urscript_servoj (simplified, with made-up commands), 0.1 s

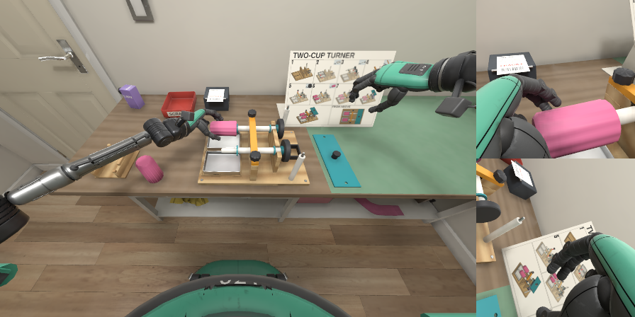R joints 80 91 -69 112 99 -40 -32, 521 -353 243, 41 -6 -91, 68 69 25, 41, tips 15 19 124, 24 75 126, 6 75 126, -10 40 66, -22 39 60. L joints 53 50 -64 101 41 -22 69, 584 75 95, 19 -68 -71, -96 0 -26, 66, tips 14 -6 124, 24 -88 126, 7 -86 126, -10 -41 58, -22 -41 53. Torso joints 266. Base. Head 0 46. Camera 123 0 493, 62 0 -78, 0 -100 0
right: servoj([1.4024, 1.5838, -1.2077, 1.9508, 1.7268, -0.7015, -0.5542])
right: rq_move(146)
right: set_thumb([0.015, 0.019, 0.124])
right: set_index([0.024, 0.075, 0.126])
right: set_middle([0.006, 0.075, 0.126])
right: set_ring([-0.010, 0.040, 0.066])
right: set_little([-0.022, 0.039, 0.060])
left: servoj([0.9170, 0.8797, -1.1146, 1.7558, 0.7218, -0.3797, 1.2029])
left: rq_move(80)
left: set_thumb([0.014, -0.006, 0.124])
left: set_index([0.024, -0.088, 0.126])
left: set_middle([0.007, -0.086, 0.126])
left: set_ring([-0.010, -0.041, 0.058])
left: set_little([-0.022, -0.041, 0.053])
set_torso([0.266])
set_base([0.000, 0.000, 0.0000])
set_head([-0.0001, 0.7997])

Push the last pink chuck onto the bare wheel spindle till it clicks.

right: set_index([0.024, 0.074, 0.125])
right: set_little([-0.021, 0.039, 0.060])
left: rq_move(66)
left: set_thumb([0.015, -0.003, 0.124])
left: set_index([0.023, -0.089, 0.126])
left: set_middle([0.007, -0.089, 0.125])
left: set_ring([-0.010, -0.041, 0.063])
left: set_little([-0.021, -0.040, 0.056])
set_base([0.000, 0.000, -0.0001])
